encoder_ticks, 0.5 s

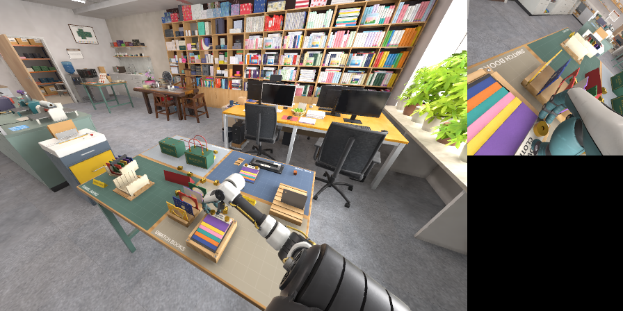R joints 8 35 103 47 -73 -19, 470 -352 77, 0 -1 -100, 89 45 -1, 33, tips 15 22 125, 23 71 125, 6 71 125, -10 40 64, -22 39 59. Torso joints 428. Base. Head -46 32. Camera 54 -69 712, 59 -60 -54, -72 -70 0
2137,2441,3218,2588,1215,1831,33,15,22,125,23,71,125,6,71,125,-10,40,64,-22,39,59,428,0,0,2048,1527,2416

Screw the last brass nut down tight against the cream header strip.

2316,2432,2995,2822,964,1280,34,15,22,125,23,70,125,6,71,126,-10,40,66,-21,39,59,428,0,0,2048,1529,2416
